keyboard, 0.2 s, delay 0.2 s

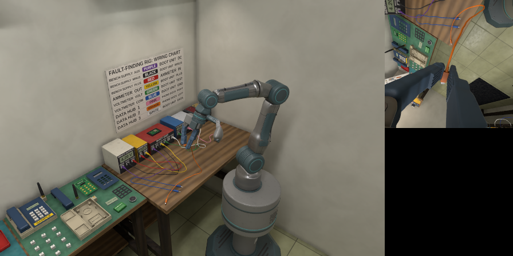R -36 733 1073, -40 89 -22, 83 25 -50, 11. Base. Camera 1087, -1 51 86, 100 1 0

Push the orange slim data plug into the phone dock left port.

> a18 r44 w16 k6 e9 j5 x5
